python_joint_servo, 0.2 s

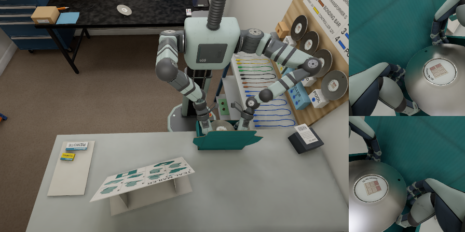R joints 111 6 42 116 29 39 7, 457 9 947, 1 27 -96, 99 10 4, 45, tips 3 9 104, 18 69 106, 3 64 105, -11 60 102. L joints 96 54 55 125 22 37 -44, 454 142 944, 2 -28 -96, -99 12 -5, 60, tips 3 -2 103, 18 -75 105, 4 -74 105, -10 -69 102. Torso joints 830. Base. Camera 876 -201 1874, -50 1 -86, 2 100 0
right.servo_j([1.941, 0.107, 0.725, 2.029, 0.502, 0.685, 0.116])
right.gripper.move(0.045)
right.move_thumb(0.003, 0.009, 0.104)
right.move_index(0.018, 0.069, 0.106)
right.move_middle(0.003, 0.064, 0.105)
right.move_ring(-0.011, 0.060, 0.102)
left.servo_j([1.673, 0.946, 0.959, 2.175, 0.385, 0.646, -0.769])
left.gripper.move(0.060)
left.move_thumb(0.003, -0.002, 0.103)
left.move_index(0.018, -0.075, 0.105)
left.move_middle(0.004, -0.074, 0.105)
left.move_ring(-0.010, -0.069, 0.102)
torso.move(0.830)
base.move(0.000, 0.000, 0.000)

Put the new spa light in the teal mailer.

right.servo_j([1.884, 0.081, 0.705, 1.982, 0.469, 0.726, 0.097])
right.gripper.move(0.030)
right.move_thumb(0.013, 0.014, 0.105)
right.move_index(0.018, 0.066, 0.106)
right.move_ring(-0.011, 0.060, 0.103)
left.servo_j([1.585, 0.939, 0.978, 2.132, 0.304, 0.663, -0.850])
left.gripper.move(0.057)
left.move_thumb(0.013, -0.005, 0.104)
torso.move(0.831)
